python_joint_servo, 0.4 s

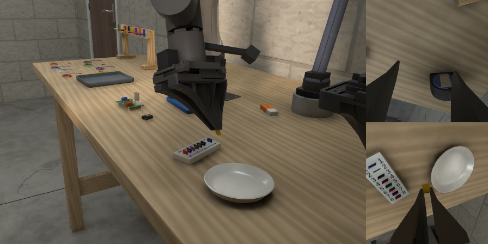R joints 36 32 77 50 79 42, 397 25 74, 17 36 -92, 4 93 37, 10. L joints 1 27 73 82 89 -2, 398 293 116, -4 -2 -100, 5 100 -2, 75. Camera 772 351 260, -64 -69 -35, -74 68 2
right.servo_j([0.636, 0.560, 1.341, 0.880, 1.380, 0.741])
right.gripper.move(0.010)
left.servo_j([0.014, 0.469, 1.269, 1.438, 1.548, -0.039])
left.gripper.move(0.075)

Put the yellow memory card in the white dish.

right.servo_j([0.604, 0.686, 1.234, 0.803, 1.198, 0.870])
right.gripper.move(0.006)
